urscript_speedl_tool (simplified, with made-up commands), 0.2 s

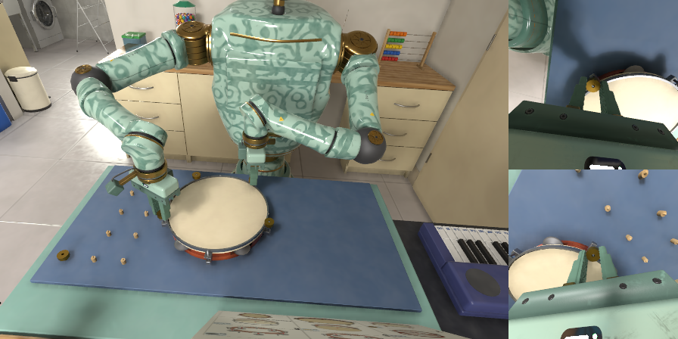R -209 527 479, 0 100 0, -85 0 53, 22. L 22 527 626, 0 100 -1, 7 -1 -100, 24. Base. Camera 603, 3 62 78, 100 -5 0

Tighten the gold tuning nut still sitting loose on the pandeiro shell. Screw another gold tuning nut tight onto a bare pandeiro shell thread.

right: speedl(in_tool([0.004, -0.002, -0.005, -0.03, 0.01, -0.46]), a=5)
right: rq_move(254)
left: speedl(in_tool([0.000, 0.004, -0.003, 0.00, 0.00, -0.45]), a=5)
left: rq_move(254)
set_base([0.000, 0.000, 0.00])
